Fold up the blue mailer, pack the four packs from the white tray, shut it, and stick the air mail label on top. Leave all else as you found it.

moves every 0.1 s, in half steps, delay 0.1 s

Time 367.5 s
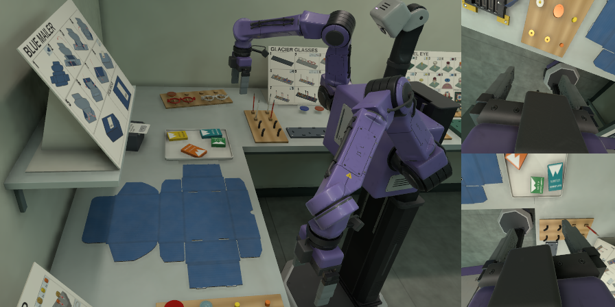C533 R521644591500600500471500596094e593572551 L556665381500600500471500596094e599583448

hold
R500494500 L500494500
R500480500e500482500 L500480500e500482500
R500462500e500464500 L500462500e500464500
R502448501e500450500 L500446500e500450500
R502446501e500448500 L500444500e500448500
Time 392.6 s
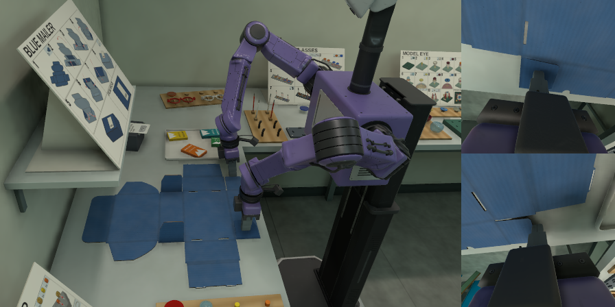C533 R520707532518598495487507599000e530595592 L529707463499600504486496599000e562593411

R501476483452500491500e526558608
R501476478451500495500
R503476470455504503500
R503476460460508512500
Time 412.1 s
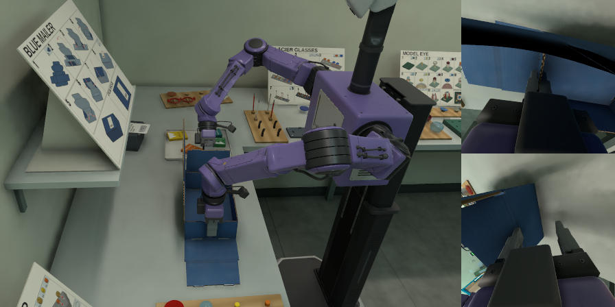C533 R496692520506578438493563578069e536616617 L502703452500600501490499600006e558599412

R501486446506500499480
R504490442512500501500
R505494451516500502500
R505496464513500503500
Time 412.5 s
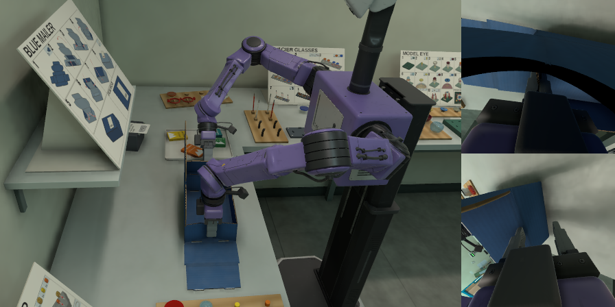C533 R496690513506580440493561579058e532612611 L502703452501600502491498600007e558600411

hold
hold
hold
hold
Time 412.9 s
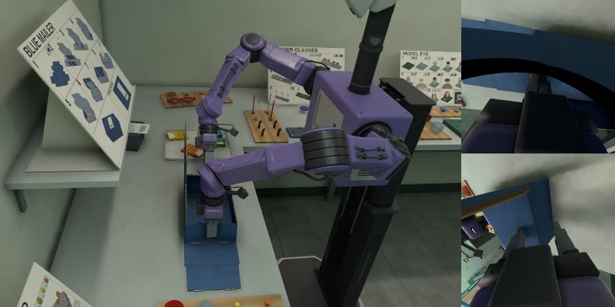C533 R497689509505583444492556583059e530608606 L502703452501600500491500600007e557600412

R495506471514504508500e487474455
R490510447528508519494
R485518443547512534500
R482530464563514543500
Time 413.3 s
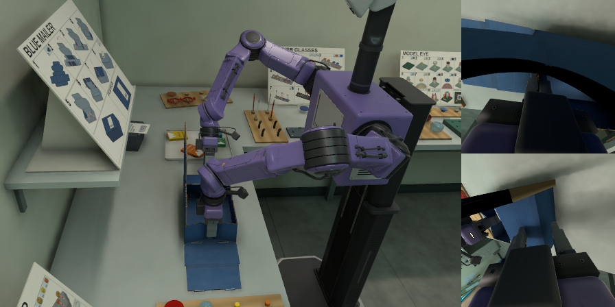C533 R496690503499588452491547588053e529604600 L502703452501600500490500600007e557600412

R479542489569512551500e546390276
R476552499567510554496e560432274
R474564505546506545500e556474319
R477564510523504535491e538502375
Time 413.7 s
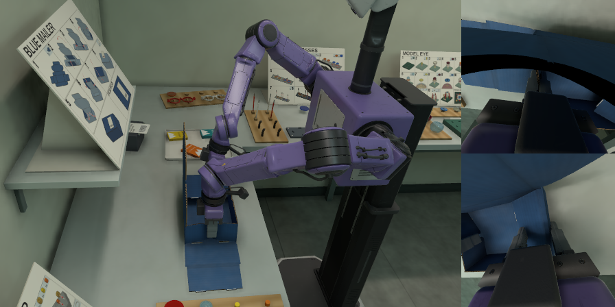C533 R494696501470595490489507599051e534586565 L503703452501600500490500600007e557600412

R484550521511500521500
R491536525510500510494
R491516528510500503500
R493506522509500502477
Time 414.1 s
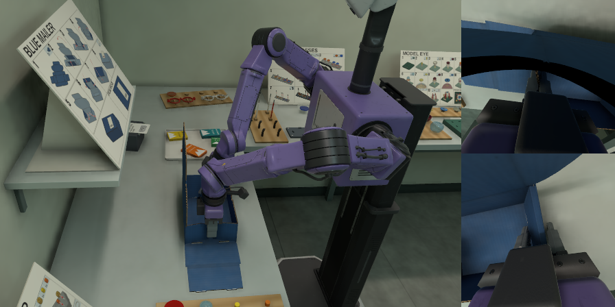C533 R492703504458591499490496599036e539586549 L502703452501600500490500600007e557599412

hold
L499512502
hold
hold
R496500502
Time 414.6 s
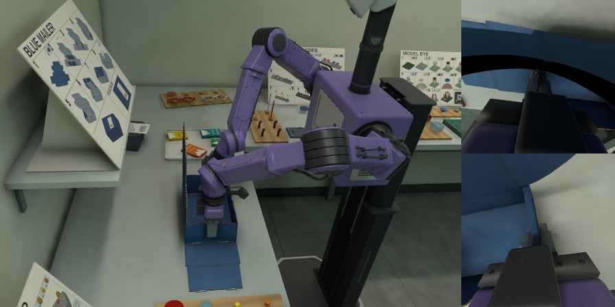C533 R492703506458591500489494599015e539586548 L502703452500600500490500600006e557599412

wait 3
R496506502e494508501
R496514502e489514504
R496518502e485518506
R496522502e485520503
R498526503e487520497
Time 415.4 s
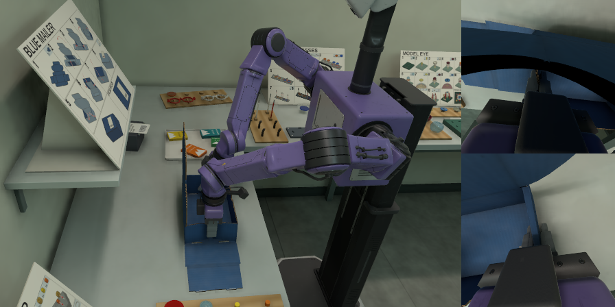C533 R491704506457590500489494599016e538586550 L502703452500600500490500600006e557600412

R498530503
R499530502
R499530502
hold
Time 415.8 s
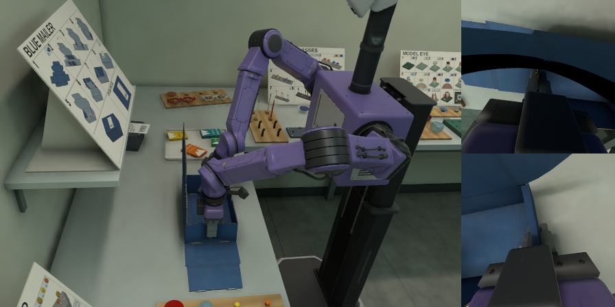C533 R491705506458591500489495599015e536588551 L502703452500600500490500600006e557599412

R498528503
hold
hold
R496514502
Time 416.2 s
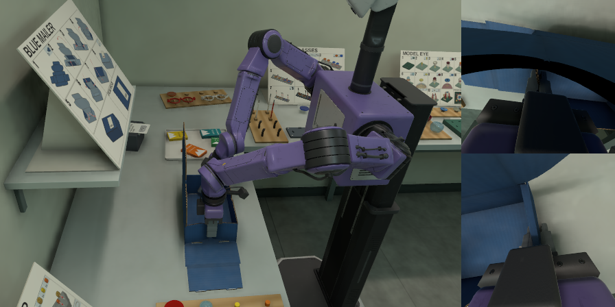C533 R491706506459591500489495599015e536588551 L502703452500600500490500600006e557600412

R496502502503502502511
R496500502
hold
R497502500
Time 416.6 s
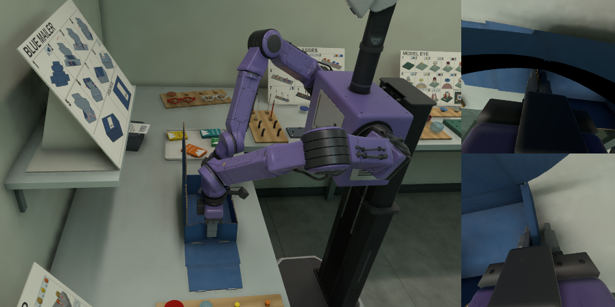C533 R491705507459591500489495599026e536588551 L502703452500600500490500600006e557599412

R497502500
R498496499
R498488499502500501500
hold
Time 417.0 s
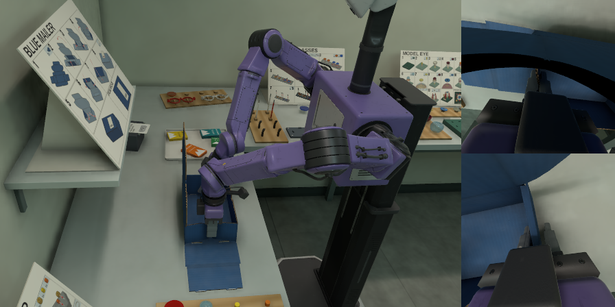C533 R491705507458591501490494599026e537588551 L502703452500600500490500600006e557599412

hold
hold
R497502500500500500487
hold
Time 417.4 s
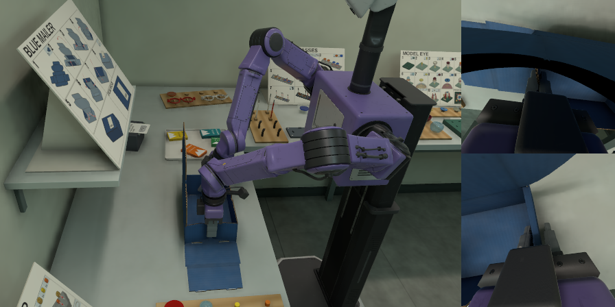C533 R491703507457591501490494599026e537587551 L502703452500600500490500600006e557599412

hold
hold
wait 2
R497510500
R497518500
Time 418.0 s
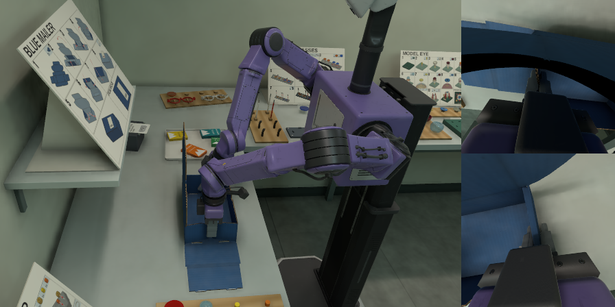C533 R491703507457590501489494599015e537586551 L502703452500600500490500600006e557599412

R497524500
R499530502e493520490
R499534502
R499532502
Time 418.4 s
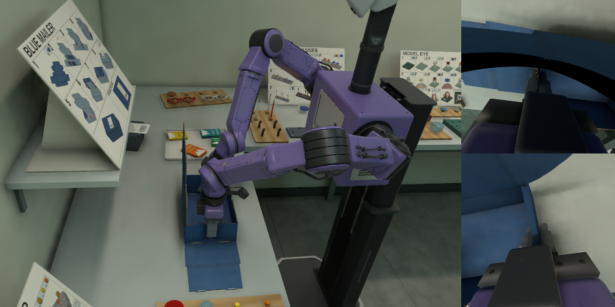C533 R491705506457590500489495599016e537587550 L502703452500600500490500600006e557599412

R499530502
hold
hold
hold
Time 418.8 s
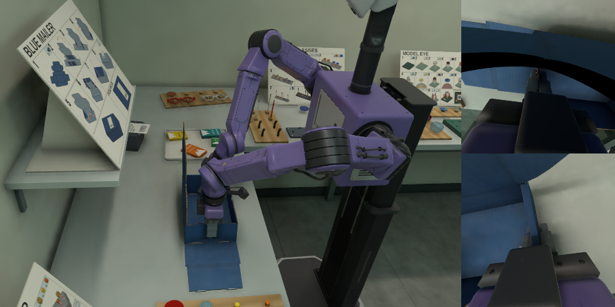C533 R492706506458591500489495599015e536588551 L502703452500600500490500600006e557600412

R496514502
R496502502503502502511
R496500502
hold
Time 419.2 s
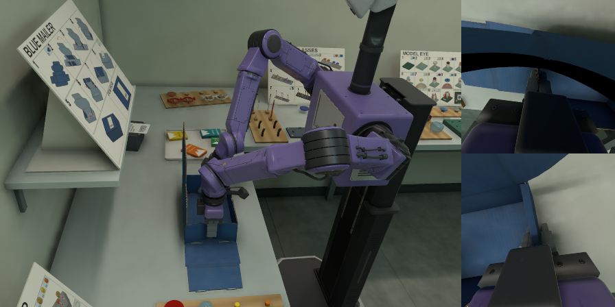C533 R492705507459591500489495599027e536588551 L502703452500600500490500600006e557599412

hold
R497502500
R497496500
R498488499502500501500
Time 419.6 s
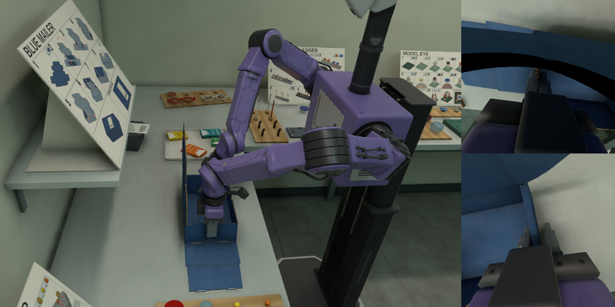C533 R491705507458591501490494599026e537588551 L502703452500600500490500600006e557599412

hold
hold
R497500500
R497502500500500500487
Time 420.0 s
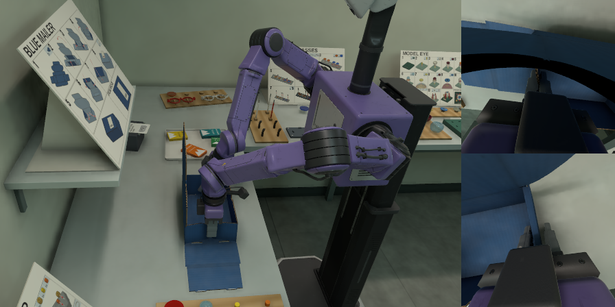C533 R492703507458591502490493599026e537587551 L502703452500600500490500600006e557599412

hold
R497502500
hold
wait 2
R497510500
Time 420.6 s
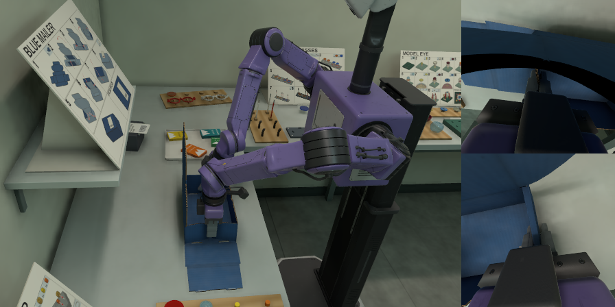C533 R491703507458591501489494599015e537587551 L502703452500600500490500600006e557599412

R497518500
R497524500
R497530500
R497534500
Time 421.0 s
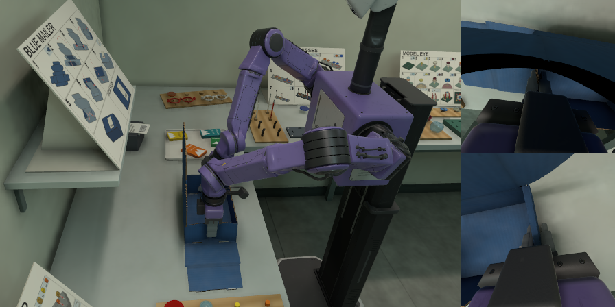C533 R491704507457590500489495599016e537587551 L502703452500600500490500600006e557600412

R499532502
hold
hold
hold
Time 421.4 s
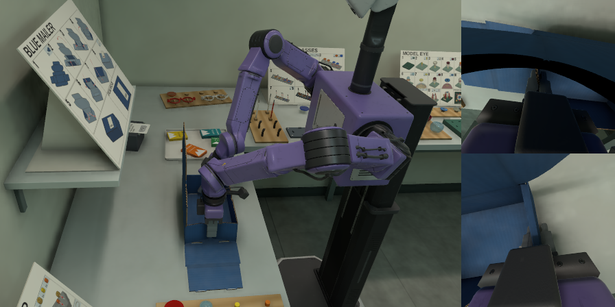C533 R491705506458591500489495599016e537588550 L502703452500600500490500600006e557600412

hold
R496514502e499506492
R496502502503502502511e501500496
R496500502
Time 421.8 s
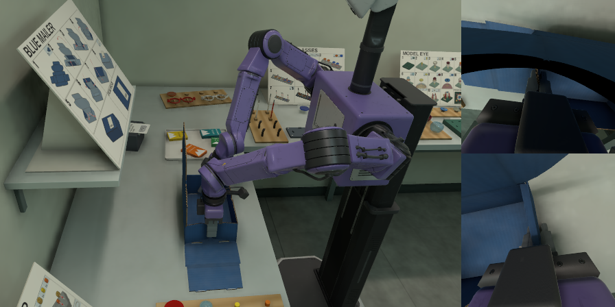C533 R492706507459591500489495599015e536588551 L502703452500600500490500600006e557600412

hold
hold
R497502498
R498494499
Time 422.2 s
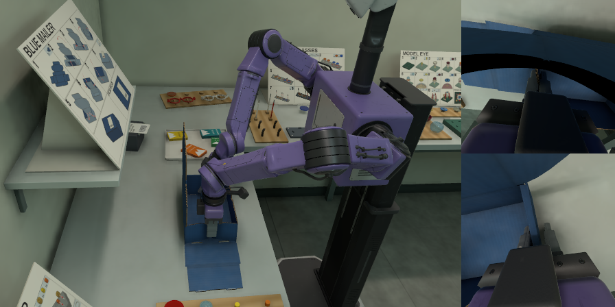C533 R491705507458591501490494599026e536588551 L502703452500600500490500600006e557599412

R498488499
hold
hold
hold
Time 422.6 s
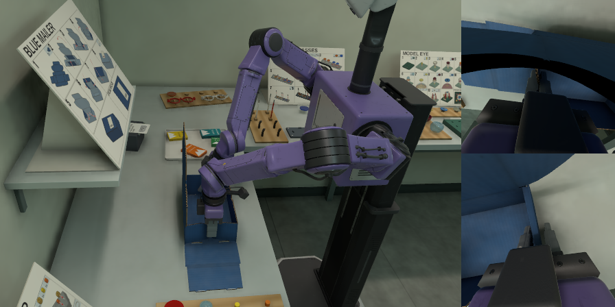C533 R491703507458591502490494599026e537587551 L502703452500600500490500600006e557599412

R497502500500500500487
hold
hold
hold
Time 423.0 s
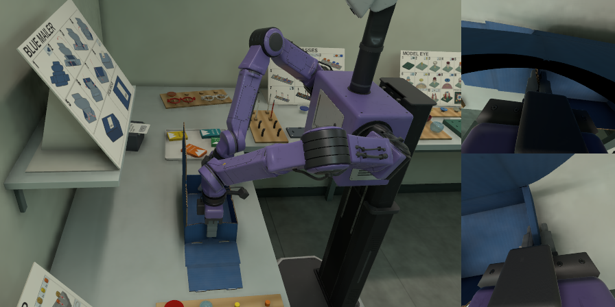C533 R491703507458591501490494599015e537587551 L502703452500600500490500600006e557599412

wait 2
R497510500
R497518500
R497524500
R497530500
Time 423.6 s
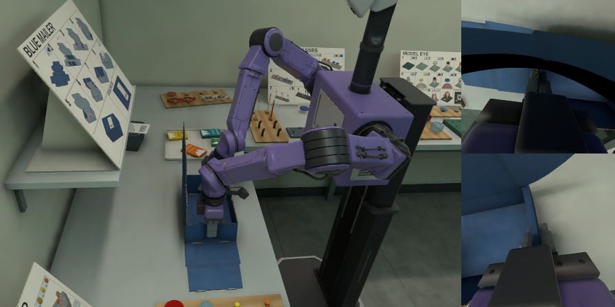C533 R491704507457590501490494599016e537587551 L502703452500600500490500600006e557599412

R497532500
R499532502
hold
R498528503
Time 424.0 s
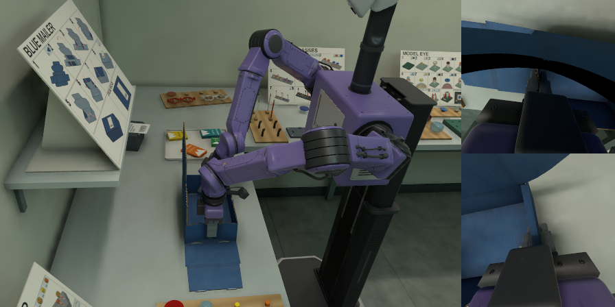C533 R491705506458591500489495599016e537588550 L502703452500600500490500600006e557599412

hold
R496526502
hold
R496522502
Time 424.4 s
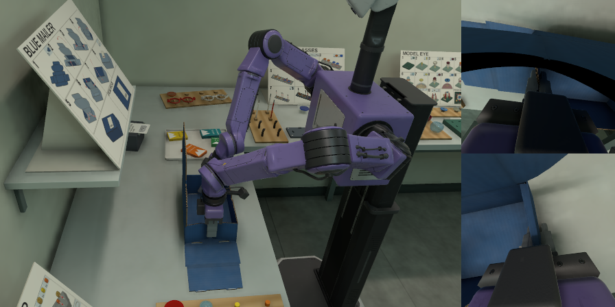C533 R492706507459591500489495599015e536588551 L502703452500600500490500600006e557599412

R496512502
R496500502
R496498502
R494498501504500505495
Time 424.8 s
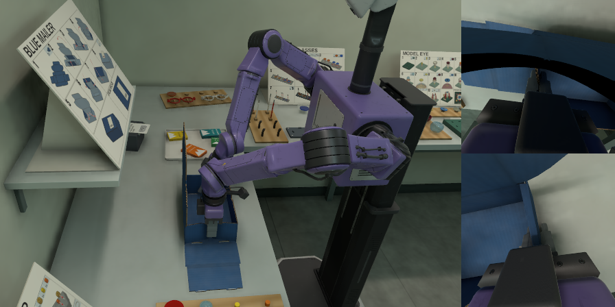C533 R492706507459591500489495599015e536588551 L502703452500600500490500600006e557599412

hold
R496498499502500504495
R494500501502502504505
R496500502
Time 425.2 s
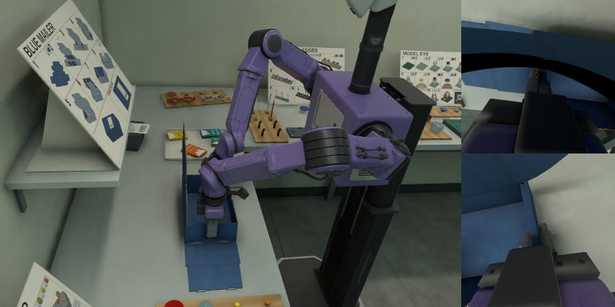C533 R492705506459591500489495599014e537588551 L502703452500600500490500600006e557599412

Re502502494
hold
hold
hold
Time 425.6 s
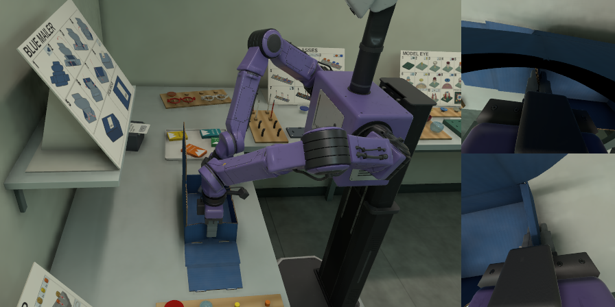C533 R492705506459591500489495599014e536588552 L502703452500600500490500600006e557599412

R496504502
R496508502
R496514502
R496516502
R496522502
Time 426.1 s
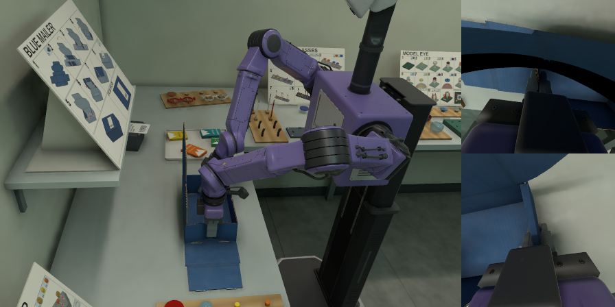C533 R492705507459591500489496599014e536588552 L502703452500600500490500600006e557599412

R496526502
R496528502
hold
hold
